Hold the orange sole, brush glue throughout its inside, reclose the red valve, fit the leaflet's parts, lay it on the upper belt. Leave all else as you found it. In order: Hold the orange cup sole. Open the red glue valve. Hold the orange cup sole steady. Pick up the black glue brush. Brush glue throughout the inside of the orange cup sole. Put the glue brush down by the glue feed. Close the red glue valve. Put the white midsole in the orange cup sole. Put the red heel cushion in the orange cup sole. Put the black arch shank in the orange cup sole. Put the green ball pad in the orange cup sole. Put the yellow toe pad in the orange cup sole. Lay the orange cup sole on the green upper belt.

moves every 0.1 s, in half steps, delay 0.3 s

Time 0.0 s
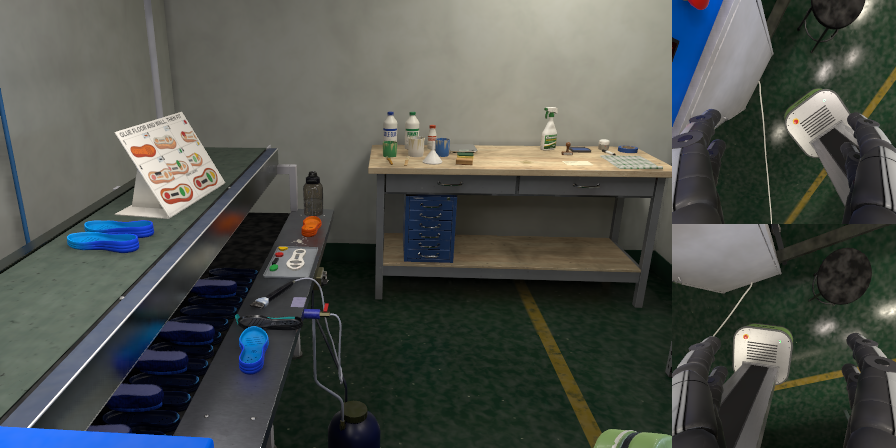C520 R560664357484599498534508594126t518426647i518574647m482574647r482426647e627636320 L519664299496599514592498539126t518574647i518426647m482426647r482574647e570634240

hold
L501500498 B500498500
B499491501
B499482502
R505500503 L504498505 B498473504
B498465505
B497457505
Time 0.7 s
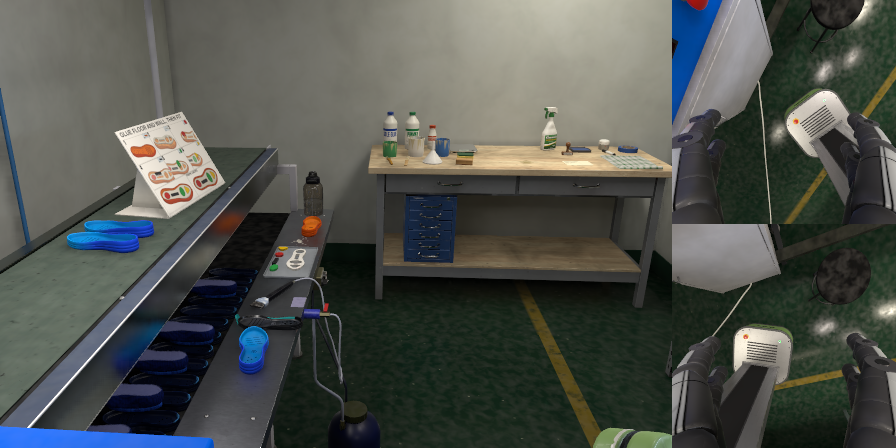C520 R560664358485599498534507594126t518426647i518574647m482574647r482426647e628636321 L520664300496599515592498539126t518574647i518426647m482426647r482574647e571634241

B497450506
B497444507
B497440508
B496436508
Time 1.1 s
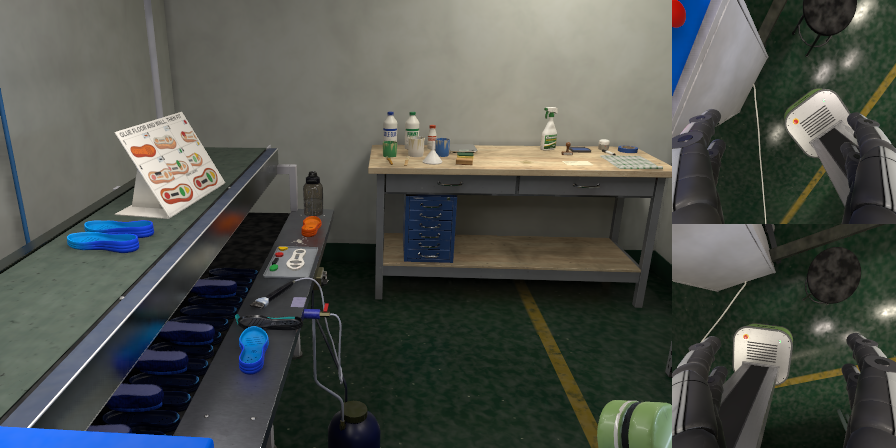C520 R568664371484599498532507594126t518426647i518574647m482574647r482426647e635636333 L528664312496599514591498540126t518574647i518426647m482426647r482574647e578634252

B496434508
B496433508
B496433508
B496434508
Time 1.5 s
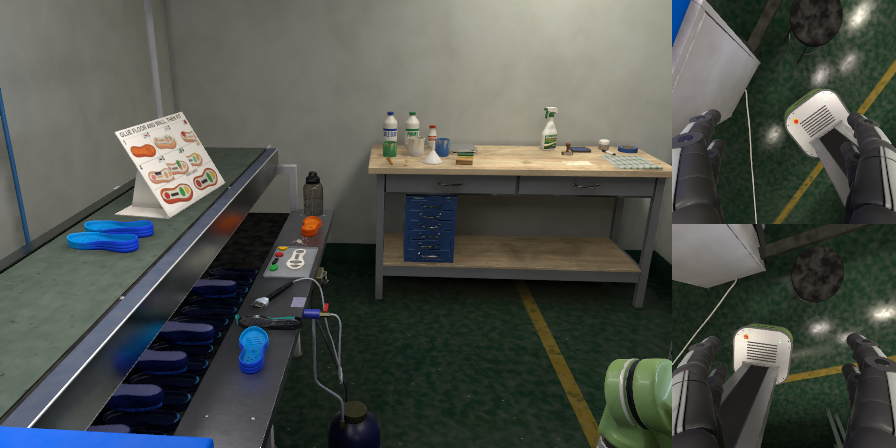C520 R578664391484599497530507595126t518426647i518574647m482574647r482426647e646636354 L540664332496599514591498542126t518574647i518426647m482426647r482574647e591634272

B497437508
B497441508
B497446507
B497452506
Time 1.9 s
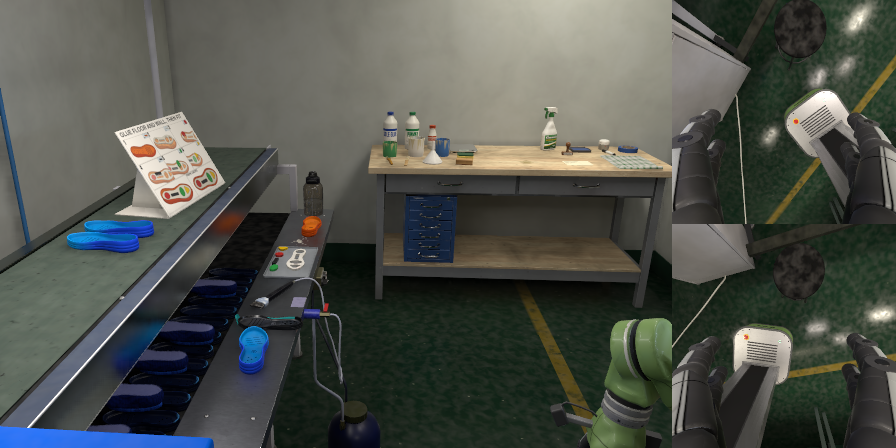C520 R590664415484599497528508596126t518426647i518574647m482574647r482426647e659636379 L553664354495599514590498545126t518574647i518426647m482426647r482574647e606634296

B497459505
B498467504
B499476503
B499485502
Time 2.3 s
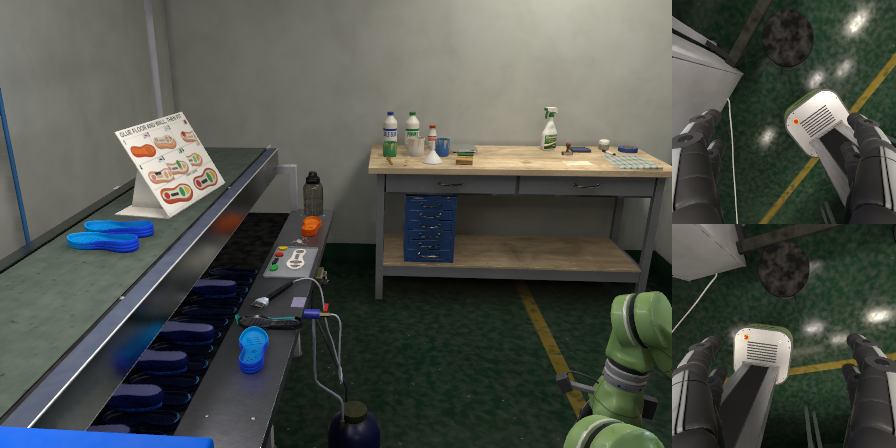C520 R599664433484599496526508596126t518426647i518574647m482574647r482426647e668636399 L563664372495599514589498546126t518574647i518426647m482426647r482574647e617634315

B499493501
B501496501
B502493501
B504486502
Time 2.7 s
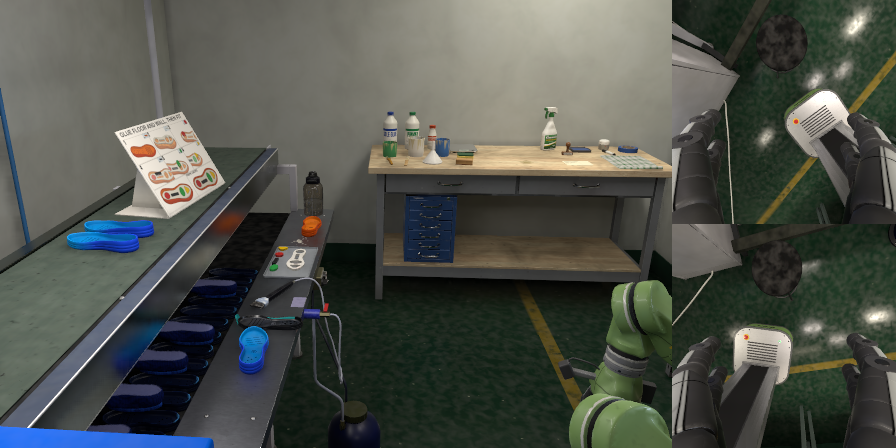C520 R602664441484599496525508596126t518426647i518574647m482574647r482426647e673636409 L567664380495599513588498547126t518574647i518426647m482426647r482574647e622634324

B505479502
B507473503
B509468504
B511463505
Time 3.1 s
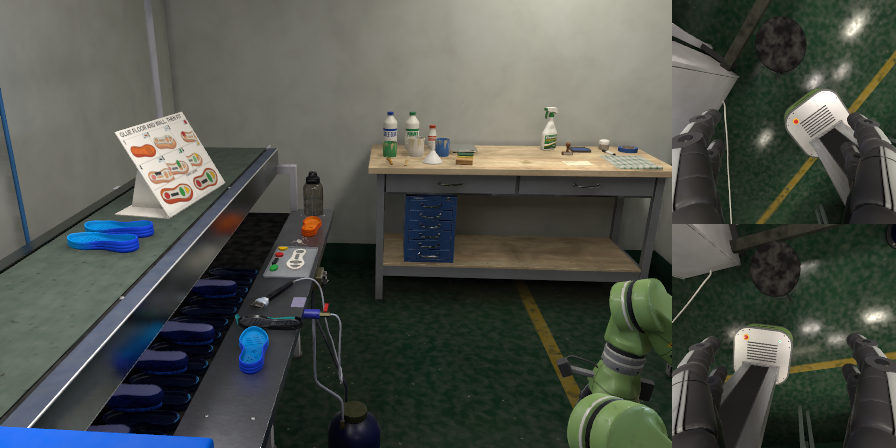C520 R602664443485599497525507597126t518426647i518574647m482574647r482426647e673636413 L567664381495599514588498547126t518574647i518426647m482426647r482574647e623634328

B512458506
B512453507
B514448507
B515444507
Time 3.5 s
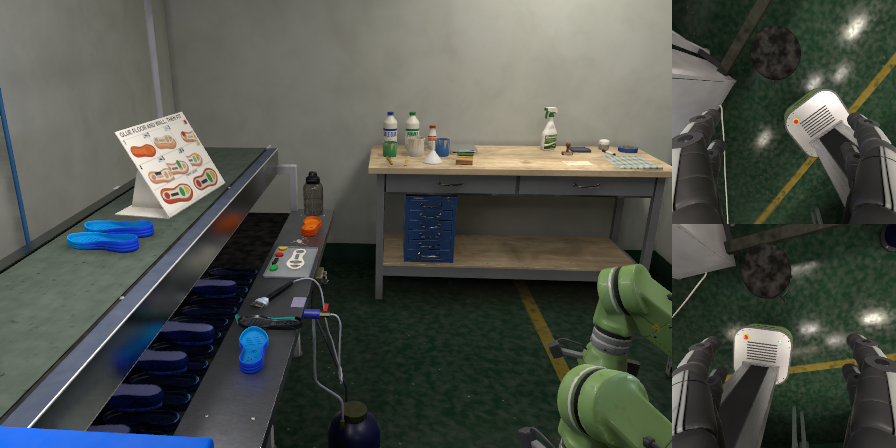C520 R603664457485599496524508597126t518426647i518574647m482574647r482426647e674636426 L569664396495599514588498548126t518574647i518426647m482426647r482574647e625634340

B516441508
B517438508
B518435508
B518433509
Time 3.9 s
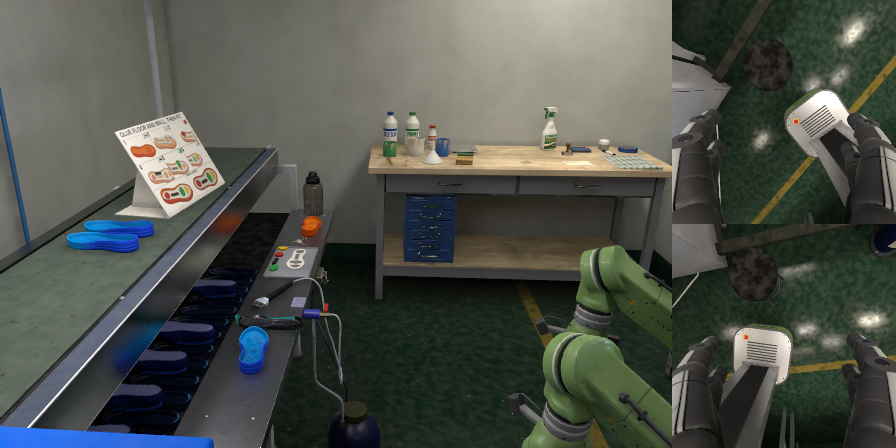C520 R604664478485599496522507597126t518426647i518574647m482574647r482426647e676636448 L571664416494599514586498550126t518574647i518426647m482426647r482574647e629634361

B519431510
B519430509
B519429509
B519430509
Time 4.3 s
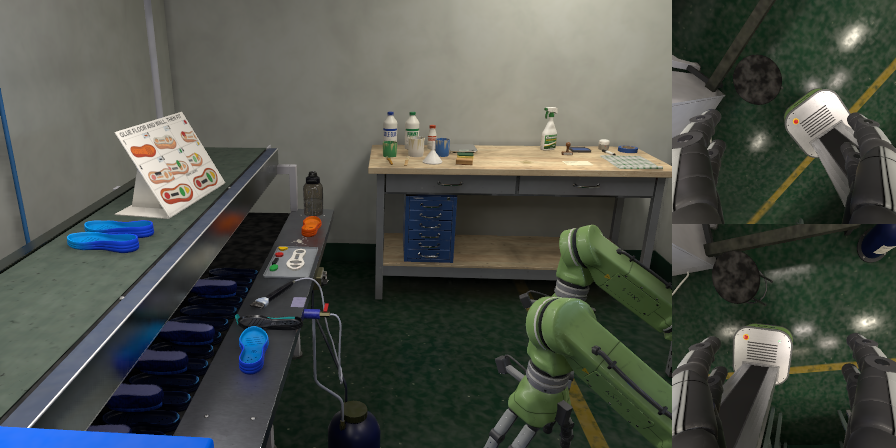C520 R605664505485599495519508598126t518426647i518574647m482574647r482426647e677636475 L573664442494599513585498552126t518574647i518426647m482426647r482574647e632634388

B520430510
B519431509
B519433509
B518435509
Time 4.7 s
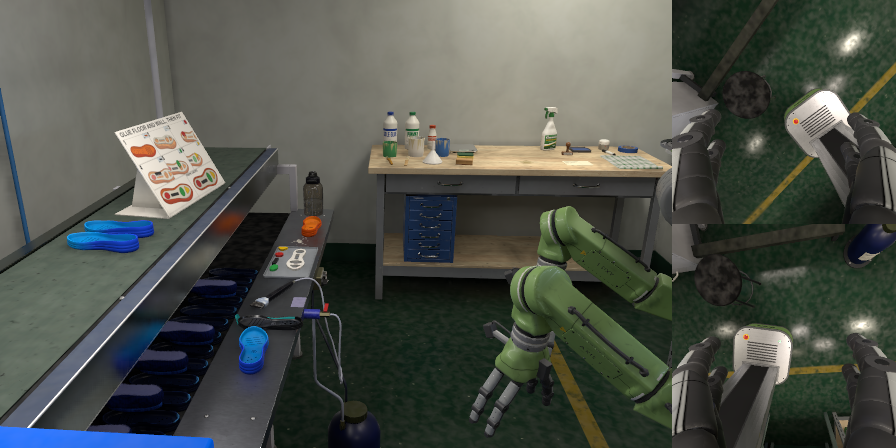C520 R605664534485599495517508598126t518426647i518574647m482574647r482426647e678636506 L575664470494599513584498555126t518574647i518426647m482426647r482574647e635634417

B517437509
B516440508
B515444507
B514448507
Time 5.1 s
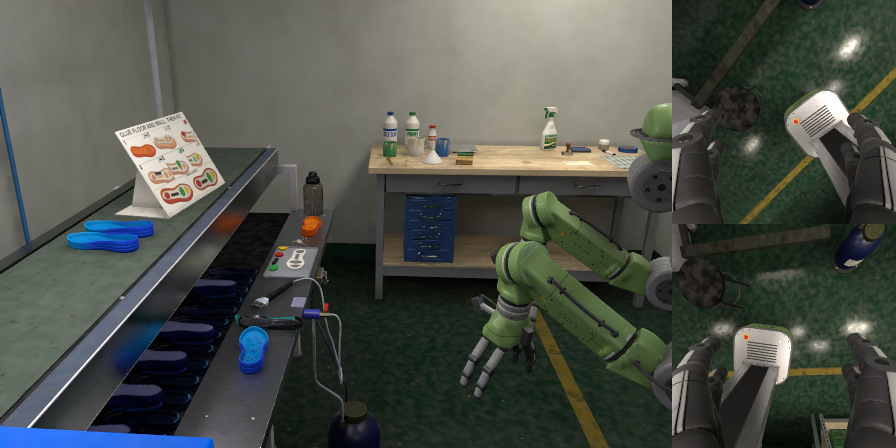C520 R604664561485599494514508599126t518426647i518574647m482574647r482426647e678636535 L576664496493599513582498557126t518574647i518426647m482426647r482574647e638634445

B513452506
B512456506
B511461505
B509467504
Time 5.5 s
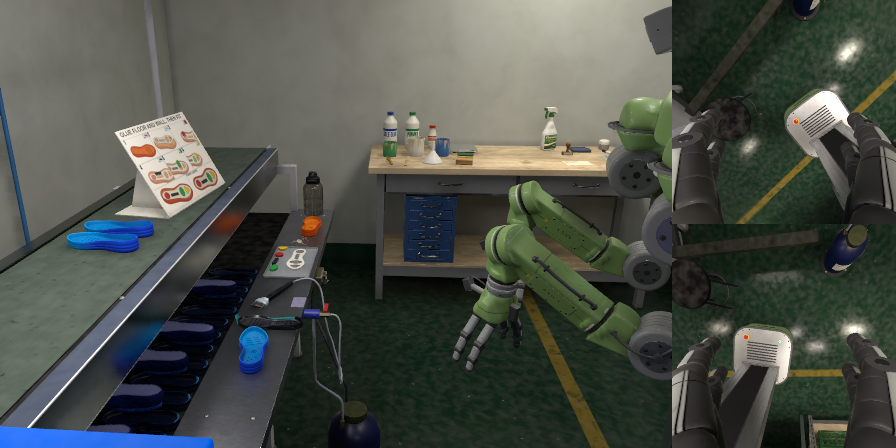C520 R603664584485599494512508599126t518426647i518574647m482574647r482426647e677636560 L576664518493599513581498559126t518574647i518426647m482426647r482574647e639634469

B507473503
B506478503
B504484503
B503490501
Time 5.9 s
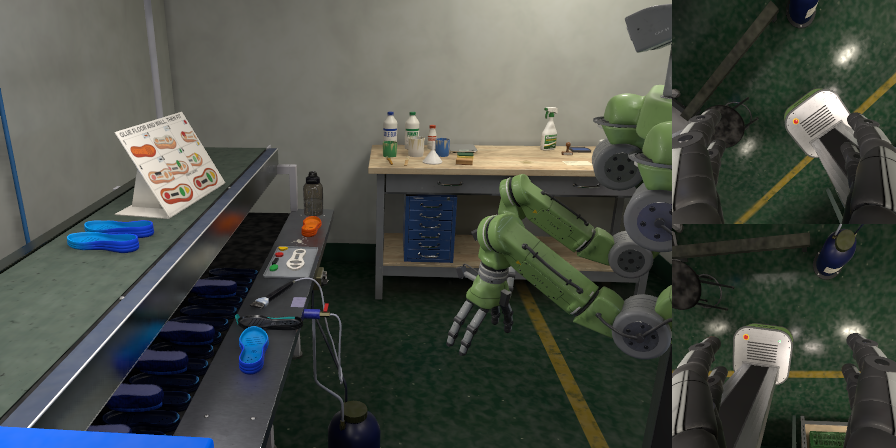C520 R602664599485599494511508599126t518426647i518574647m482574647r482426647e677636577 L576664533493599513580498560126t518574647i518426647m482426647r482574647e640634486

hold
hold
hold
hold
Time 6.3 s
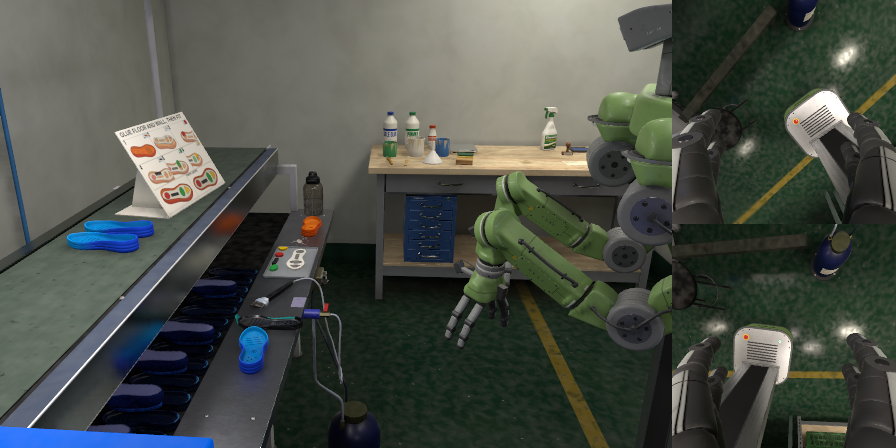C520 R602664604485599494510508599126t518426647i518574647m482574647r482426647e676636584 L576664539493599513580498560126t518574647i518426647m482426647r482574647e640634493

hold
hold
R482490508t500503500i500497500m500497500r500503500 L494480506t500497500i500504500m500504500r500496500
R463478514t500509500i500491500m500491500r500509500 L488462509t500491500i500509500m500509500r500491500
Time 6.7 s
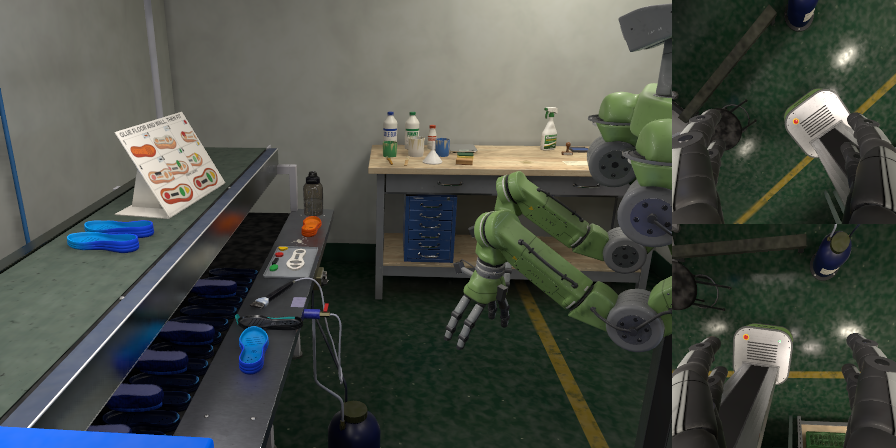C520 R602664604485599494510508599126t518426647i518574647m482574647r482426647e676636585 L576664538493599513580498560126t518574647i518426647m482426647r482574647e640634493

R444466520t500512500i500488500m500488500r500512500 L489466508t500488500i500512500m500512500r500488500
R437464520t500507500i500497500m500497500r500503500 L494486503t500490500i500511500m500511500r500489500
R456474515t500505501i500491502m500491502r500509502 Lt500492500i500511500m500511500r500489500
Rt500496500i500499500m500499500r500501500 Lt500494500i500511500m500511500r500489500
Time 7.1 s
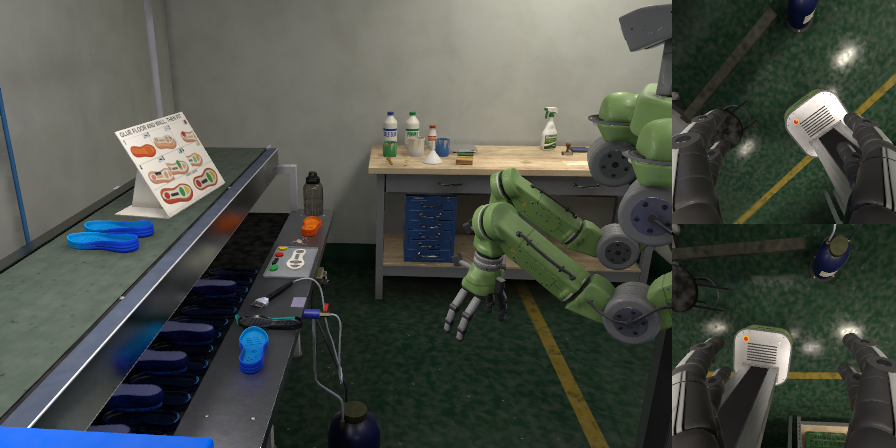C520 R597661606486599494510508599119t518432647i518567647m482567647r482433647e672634586 L575659539493599513580498560119t518568647i518433647m482433647r482567647e638631494

Rt500500499i500497499m500497499r500503499 Lt500495500i500511500m500511500r500489500
Rt500502499 Lt500494500i500511500m500511500r500489500
Rt500509501i500490501m500490501r500510501 Lt500493500i500511500m500511500r500489500
Rt500519501i500474501m500474501r500526501 Lt500492500i500511500m500511500r500489500
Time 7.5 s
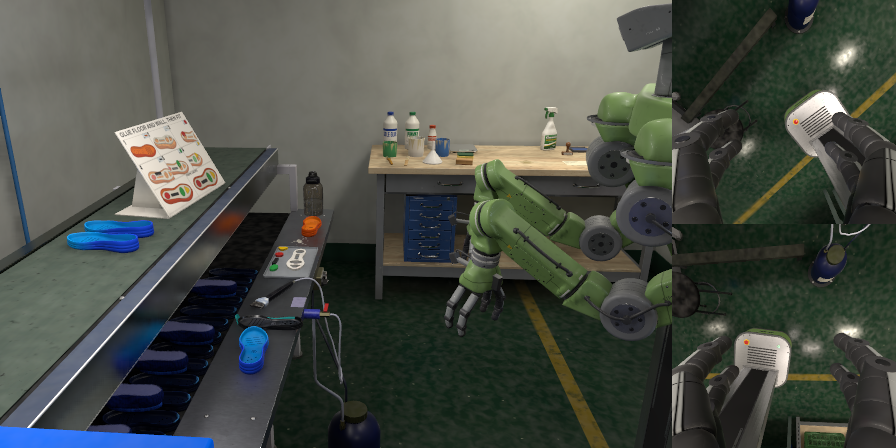C520 R589657608486599494510508599108t518436647i518560648m482560648r482440648e663629589 L574659540493599513580498560094t518557647i518446647m482446647r482554647e637630495

R498498499t500499500i500501500m500501500r500499500 Lt500492500i500512500m500512500r500488500
R494500499499496502500t500494499 Lt500491500i500512500m500512500r500488500
R483502498498490504500 Lt500491500i500505500m500505500r500495500
R471504495496484503500 Lt500491500i500505500m500505500r500495500
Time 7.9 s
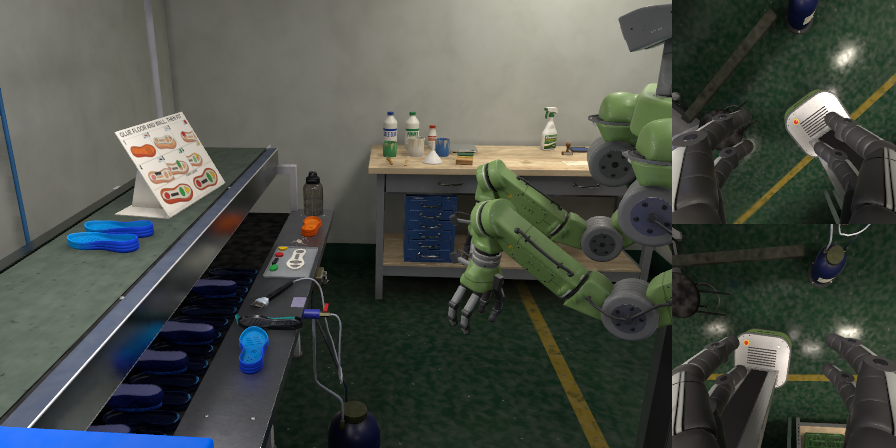C520 R589657608485599494510508599081t518449648i518546648m482546648r482454648e663630589 L574658540493599513580498560073t518548647i518459647m482459647r482541647e637630495

R457504495495478504500 Lt500489500
R444502495495472509500 Lt500495499i500510498m500510498r500490498
R431500492493466512500e449504518 Lt500499500i500501500m500501500r500499500
R421494491494460515500e441496520 Lt500498500i500502500m500502500r500498500
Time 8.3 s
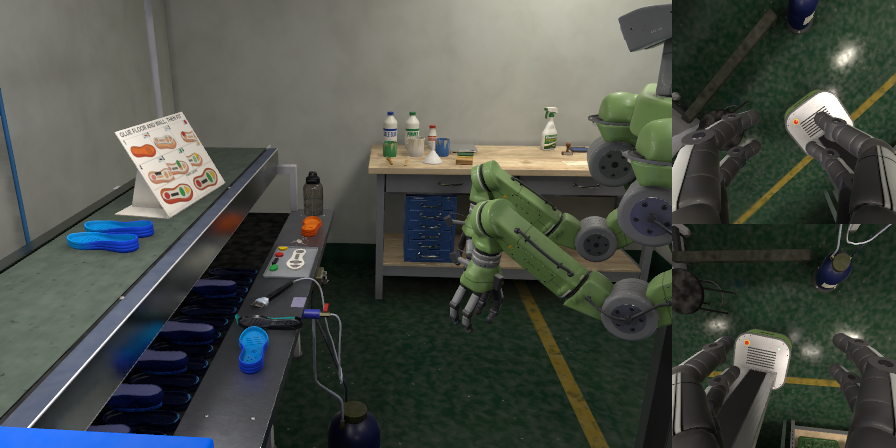C520 R585658608485598491502510600104t518440647i518559647m482559647r482441647e660630590 L574658540493599513580498560054t518537647i518468647m482468647r482532647e637630495

R413488492493458517500e436492522 Lt500497500i500497501m500497501r500503501
R411482492494458519500e432490525 Li500498500m500498500r500502500
R409474492495458522500e432484525
R411468492497458523500e435478524
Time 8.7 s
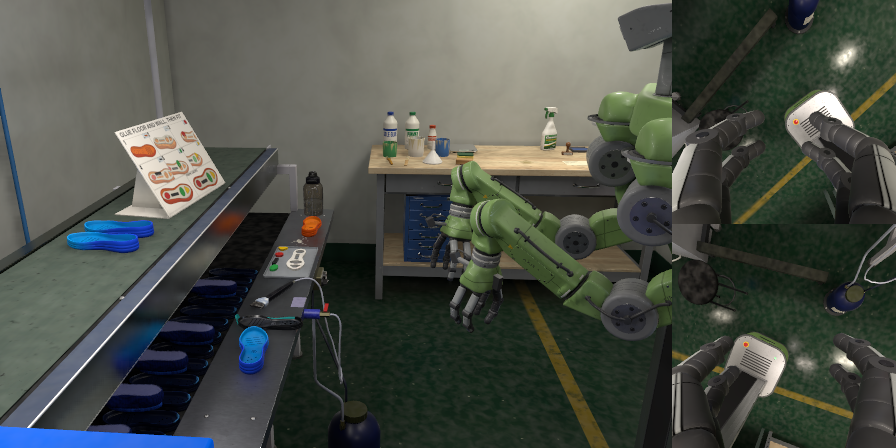C520 R569658606481596482476513596104t518440647i518560647m482560647r482440647e649630594 L574658540493599513580498560045t518533647i518472647m482472647r482528647e637630495

R415460493497460526500e437474523
R421458494498464524500
R432458495499470522500
R444460495498474520500
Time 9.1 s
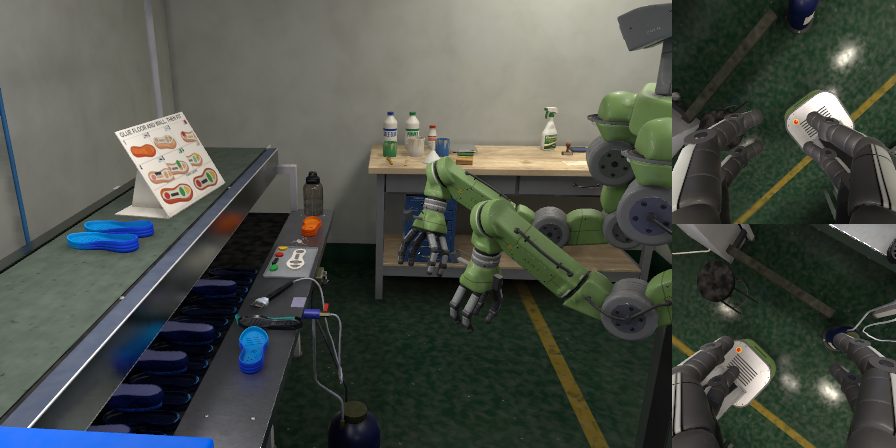C520 R550652604475592471446511584104t518440647i518560647m482560647r482440647e635626599 L574658540493599513580498560045t518531647i518470647m482470647r482530647e637629495

R457466495499478518500
R470474497500486513500
R483484498500492509500
Re503472499
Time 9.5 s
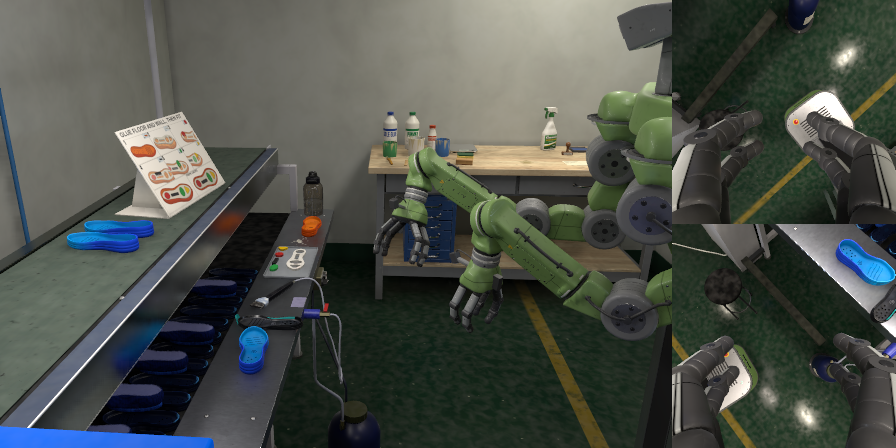C520 R536644603470588464428504570104t518440647i518560647m482560647r482440647e623621603 L574658540493599513580498560045t518531647i518470647m482470647r482530647e638629495

Re506474497
R503498499
Re504480497
hold
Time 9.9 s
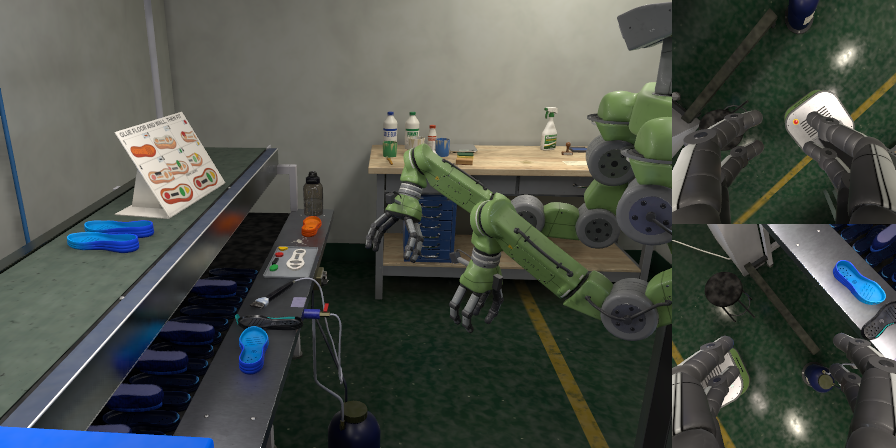C520 R533642602467587462424500565104t518440647i518560647m482560647r482440647e620619604 L574658540493599513580498560045t518531647i518470647m482470647r482530647e638629495

hold
Re500490500
Re500490500 L499498497499498502500
L495500493498496504500
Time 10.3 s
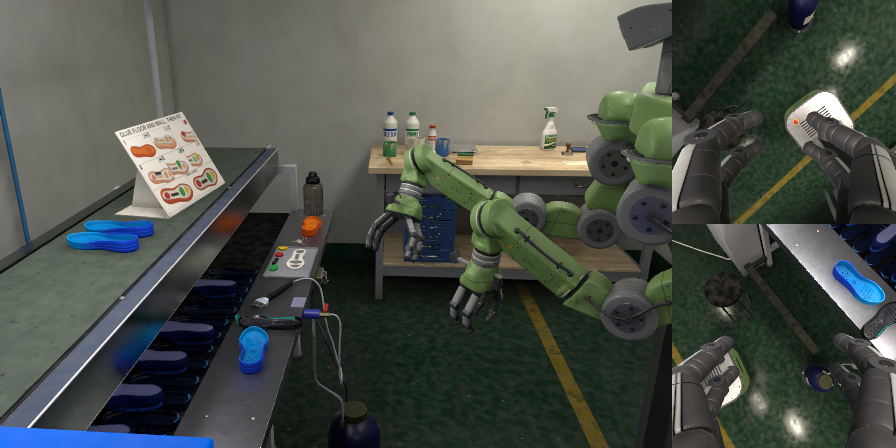C520 R533642602467587462425500566104t518440647i518560647m482560647r482440647e620618604 L574658540493599513580498560045t518531647i518470647m482470647r482530647e638629495

L488500489497494505500
Re500488500 L477500483495492509500e496500503
L467500477493490512500e495498504
L460500469492486514500e495500504
L450496462490482518500e493502505
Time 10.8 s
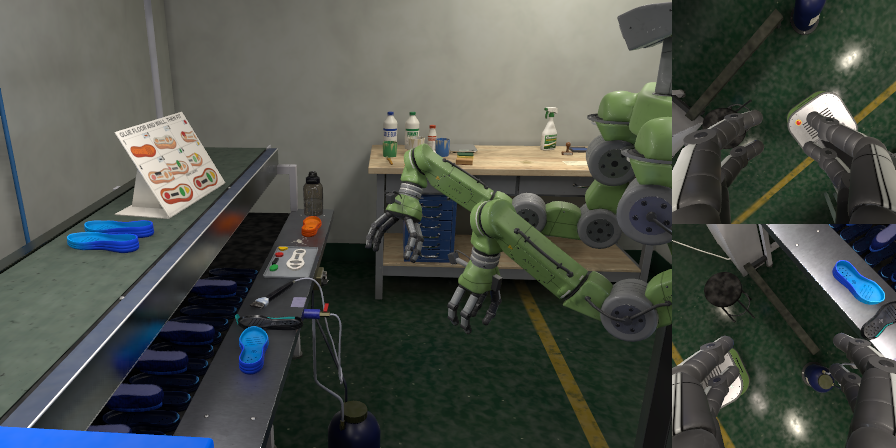C520 R533642602467587462425500566104t518440647i518560647m482560647r482440647e621618604 L572658538490599511578501563045t518531647i518470647m482470647r482530647e637630495

L442494455489478521500e493502505
L434490450487476525500e491502504
L427484442486474529500e491502504
L421478436486472534500e491502504
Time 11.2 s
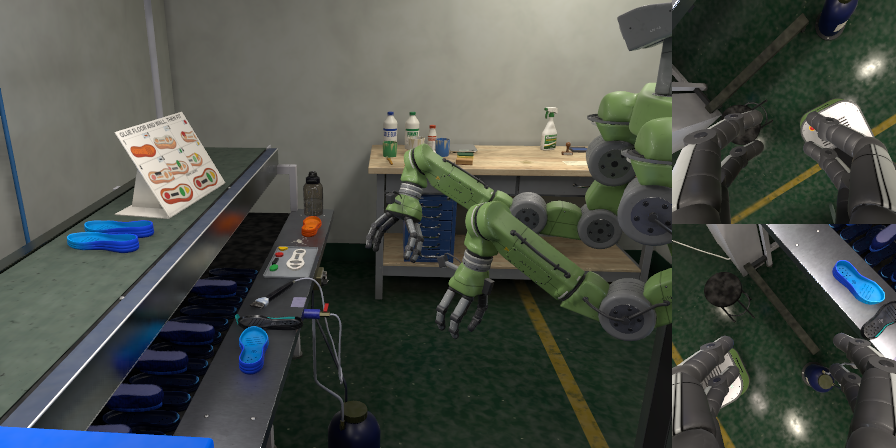C520 R533642602467587462425500566104t518440647i518560647m482560647r482440647e621617603 L562658531479598503570513570045t518531647i518470647m482470647r482530647e636630495

L416472429486470538500e489502503
L414464424484470542500e488502505
L411454420484470546500e486504504
L411442417487470550500e486504504
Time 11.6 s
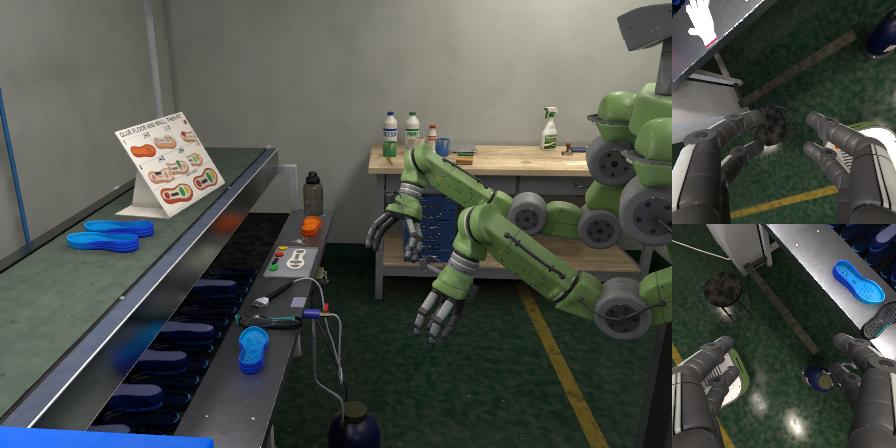C520 R533642602467587462425500566104t518440647i518560647m482560647r482440647e621617603 L545655519460591489551532580045t518531647i518470647m482470647r482530647e634630496

L413432414487470552500e485502503
L416424411487472557500e486502501
L421420411488474560500e486504497
L430424407493476560500e491506495
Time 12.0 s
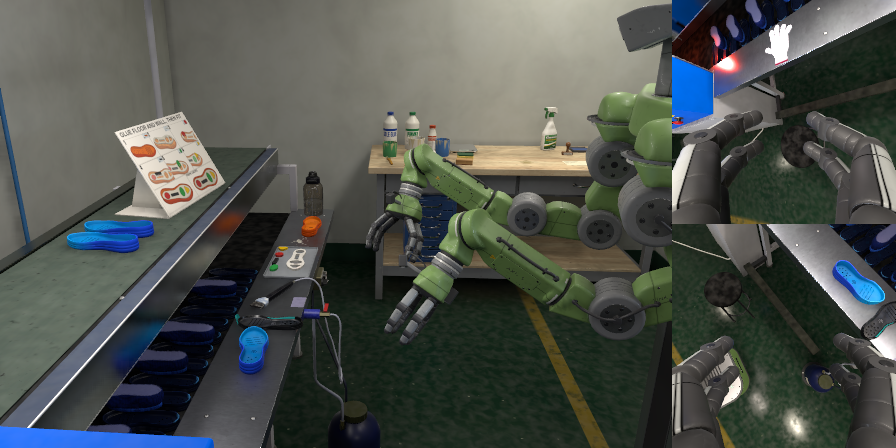C520 R533642602467587462425500566104t518440647i518560647m482560647r482440647e621618603 L526645501439573469520551584045t518531647i518470647m482470647r482530647e631630497

L442432402495480559500e495506493
L454448396498482558500e501512489
L466464391501486557500e508514489
L477478392504490555500e509516487
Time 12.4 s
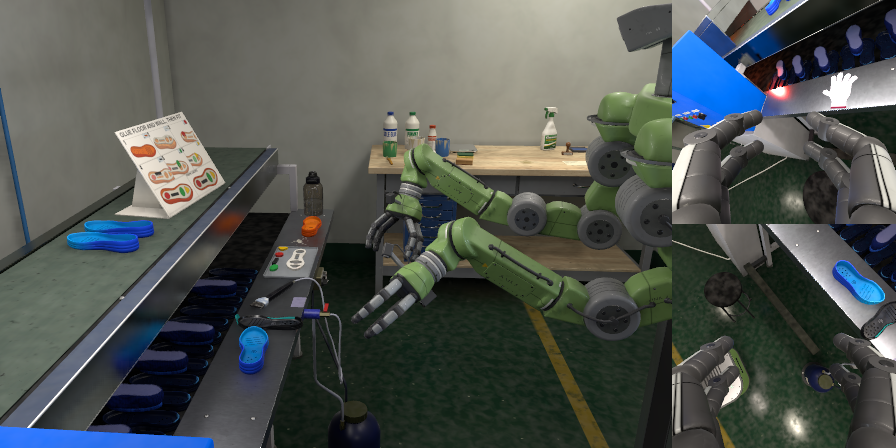C520 R533642602467587462425500566104t518440647i518560647m482560647r482440647e621618603 L509629482423543453482557581045t518531647i518470647m482470647r482530647e628630496

L487490398508496552500e511518488
Re500492500 L496498407512502550500e513520489
L505508416514510546500e515520490
L511516426516516543500e516518491
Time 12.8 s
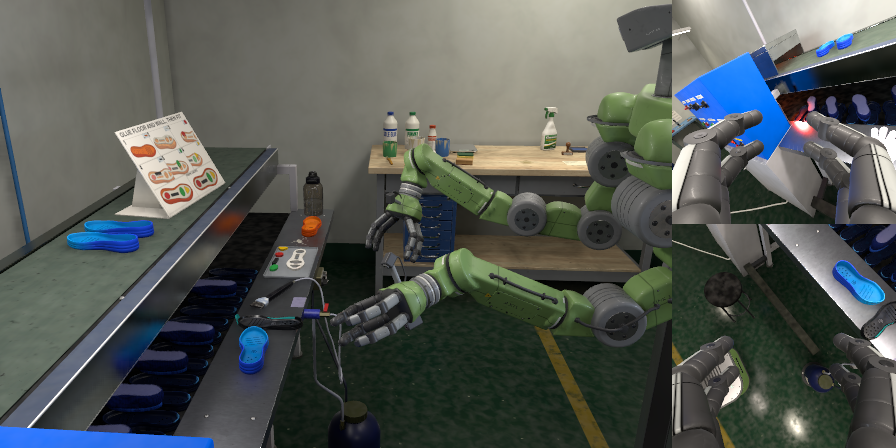C520 R533642602467586462425500566104t518440647i518560647m482560647r482440647e621618604 L502621460417514446455543579045t518531647i518470647m482470647r482530647e628632494

Re497500501 L516524438518522537500e513522493
L514518453517526532500e507518492
Re497498501 L507504474510532528500e499514490
L492486498500540521500e485504485
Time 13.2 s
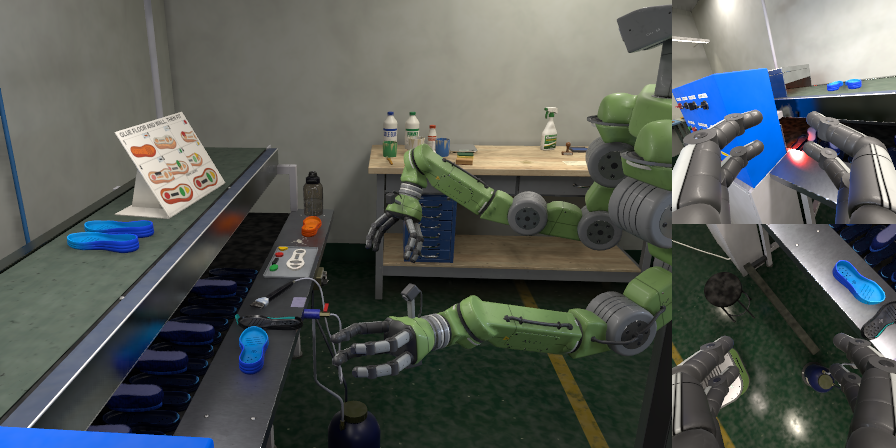C520 R533642602467587462425500566104t518440647i518560647m482560647r482440647e621617603 L502623444412493453452519586045t518531647i518470647m482470647r482530647e631635492

Re500496500 L481466519490546515500e470502479
L473464538481550506500e462494473
L473472545477550497500e460490469
L478486545474548488500e459484466
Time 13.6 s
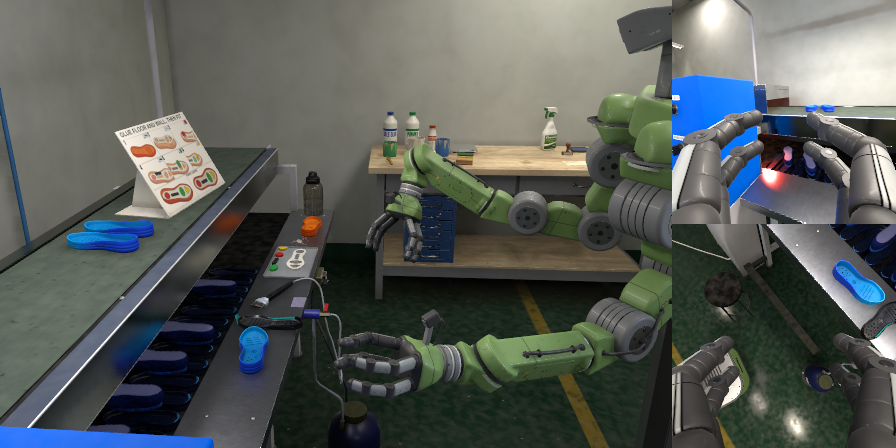C520 R533642602467587462425500566104t518440647i518560647m482560647r482440647e621617603 L502622440406479475473507596045t518531647i518470647m482470647r482530647e631637490

L488506539477546480500e462482466
L498520529479544472500e463478464
L509536516478540465500e465478463
Re495504502 L518548505479536459500e468476462
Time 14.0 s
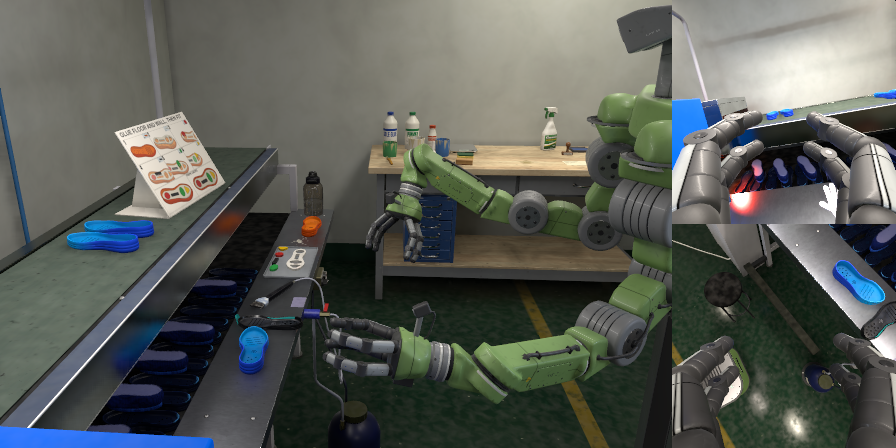C520 R533642602467587462425500566104t518440647i518560647m482560647r482440647e621616603 L496618450402481511507523597045t518531646i518470647m482470647r482530647e624636484

L528556495481530455500e471476461
L536556483483526452500e473476462
L544550474485520448500e474472463
L548540467487512445500e473470465
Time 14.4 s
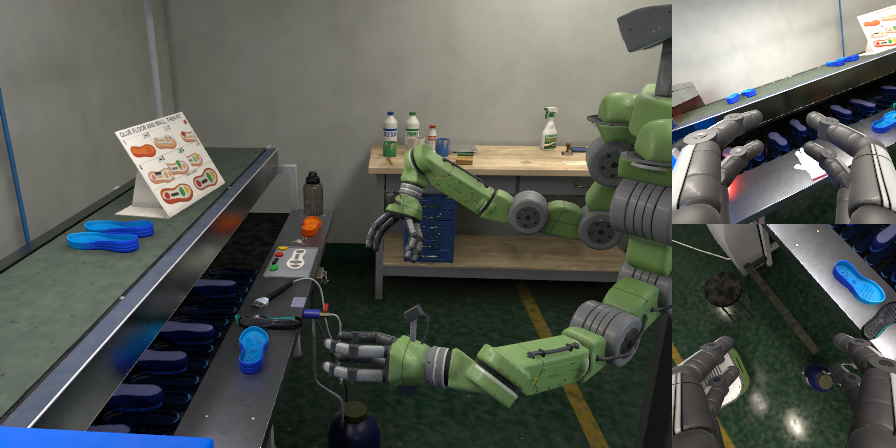C520 R533642602467587462425500566104t518440647i518560647m482560647r482440647e621616603 L498627453408509538539530587045t518531647i518470647m482470647r482530647e618632477

L548526462490504442500e473466470
Re497502501 L548514458492496443500e476464473
L546502457490488447500e477464476
Re497504501 L544494458490484451500e480466482
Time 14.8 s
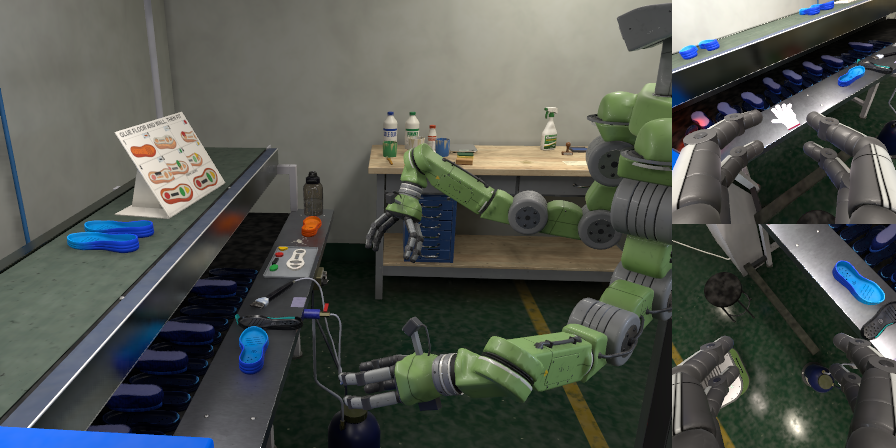C520 R533642602467587462425500566104t518440647i518560647m482560647r482440647e621616603 L507639447423544546558520579045t518531647i518470647m482470647r482530647e613627470

L542488457491480459500
L540484456491478463500e483470486
L539482457491478466500e483476486
Re497502501 L535478460491478470500e485476490
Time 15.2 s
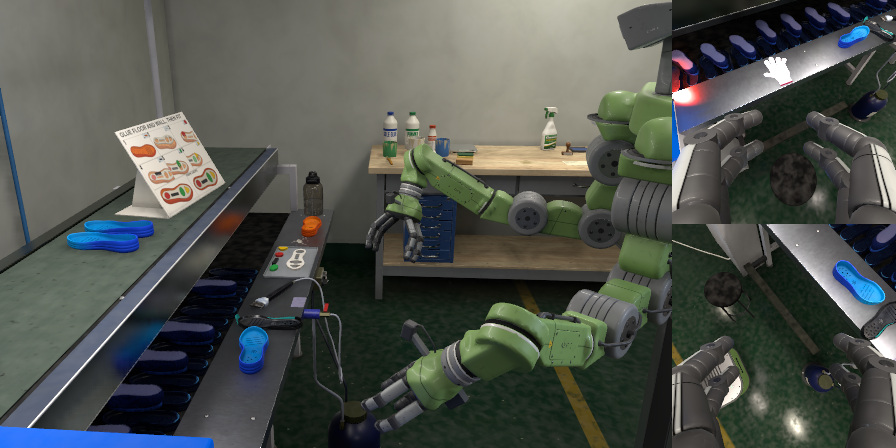C520 R533642602467587462425500566104t518440647i518560647m482560647r482440647e621617603 L517641438440571536554503584045t518531646i518470647m482470647r482530647e609620465

L533478464488478475500e489476494
Re497502501 L532480467489480478500e491480495
Re497504501 L529482472492482482500e491484495
L524484477494484485500e492488493
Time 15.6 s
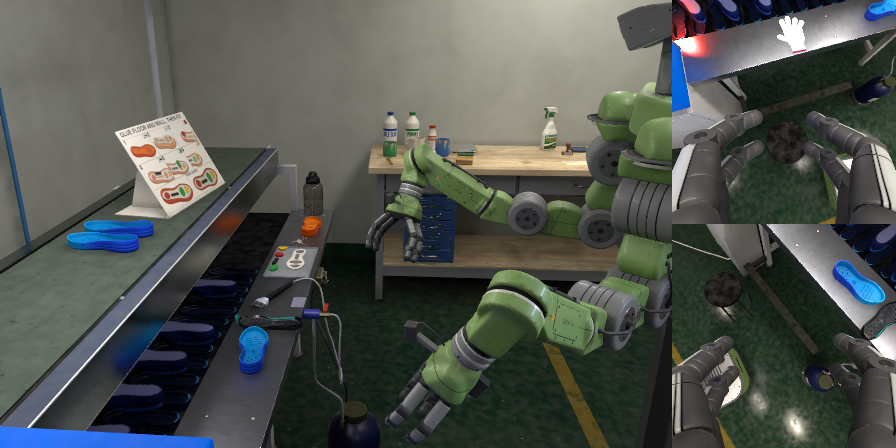C520 R533642602467587462425500566104t518440647i518560647m482560647r482440647e621617603 L525638428453585523540497592045t518531646i518470647m482470647r482530647e607615462

L519486481494486490500
L515488485495490493500
L511492492496494495500
hold
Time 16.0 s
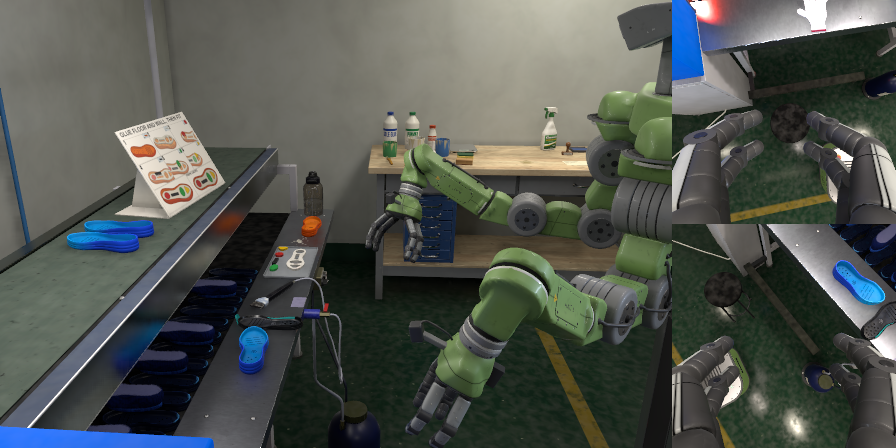C520 R533642602467587462425500566104t518440647i518560647m482560647r482440647e621618603 L530635422462591513528498596045t518531647i518470647m482470647r482530647e605611461

hold
hold
hold
hold
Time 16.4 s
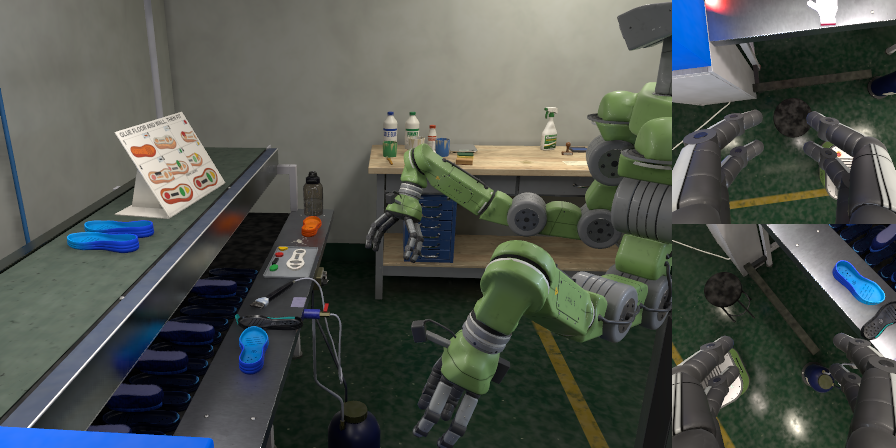C520 R533642602467587462425500566104t518440647i518560647m482560647r482440647e621618603 L532634420464593509524500597045t518531646i518470647m482470647r482530647e605610461

L505496503
hold
hold
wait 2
B501496500
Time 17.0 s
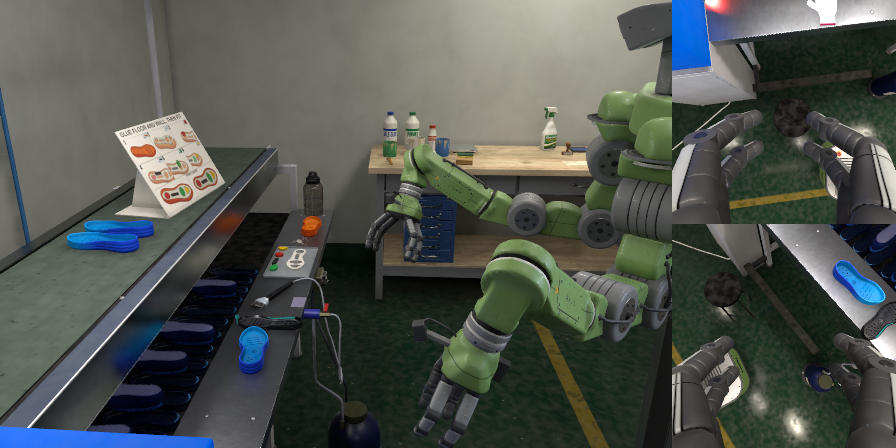C520 R533642602467587462425500566104t518440647i518560647m482560647r482440647e621618603 L532634420464593509524500597045t518531647i518470647m482470647r482530647e605610461

B504491500
B506485501
B508479501
B510473501
B513468502
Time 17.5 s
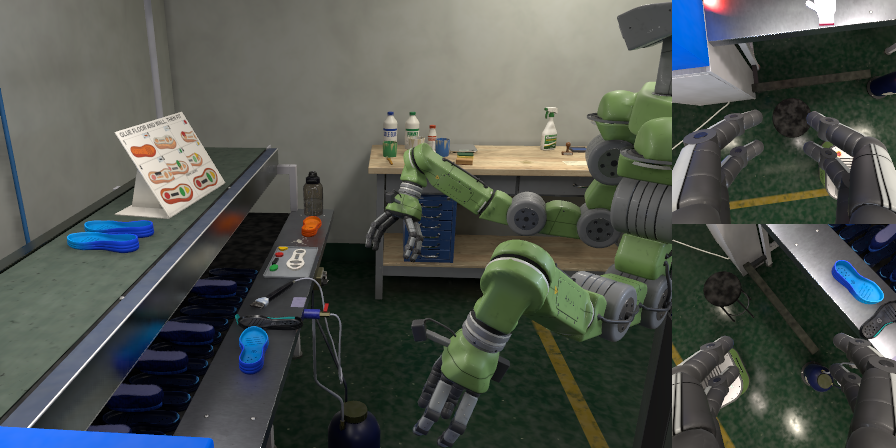C520 R532641604467587463425500566104t518440647i518560647m482560647r482440647e621618605 L532634422464593509524500597045t518531647i518470647m482470647r482530647e605610463

B515463502
B517458502
B519454502
B521449503
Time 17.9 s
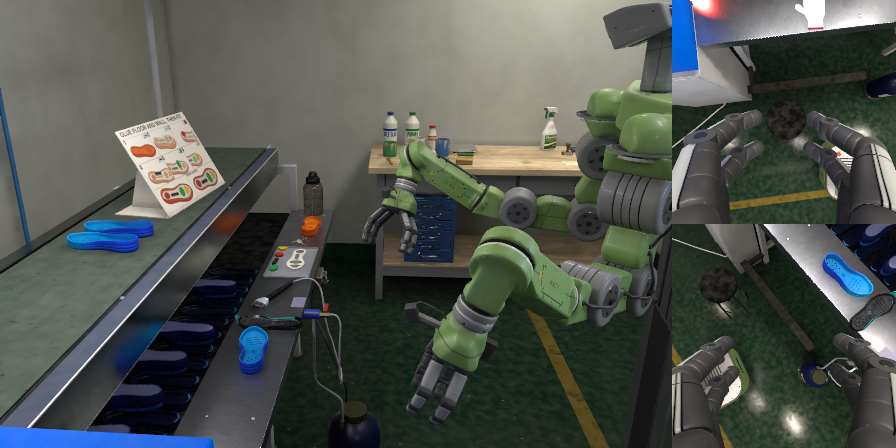C520 R530642616467587462424500565104t518440647i518560647m482560647r482440647e619618616 L531634434464593509524500597045t518531647i518470647m482470647r482530647e604610474

B522445503
B523441503
B524438503
B526435503
